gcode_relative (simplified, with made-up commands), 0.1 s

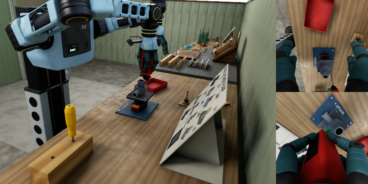R 455 30 1079, -1 4 -100, -71 70 3, 17, tips 19 -16 129, 19 17 130, -19 18 130, -19 -17 130. L 392 290 1101, 0 0 -100, 100 0 0, 112, tips 19 66 131, 19 -66 131, -19 -66 131, -19 66 131. Base. Camera 758 -763 1326, -36 85 -39, 91 41 5

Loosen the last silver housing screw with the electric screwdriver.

T1 G91 G1 X0.7 Y-0.3 Z-4.2 A0.0 B0.0 C0.0 S1.9
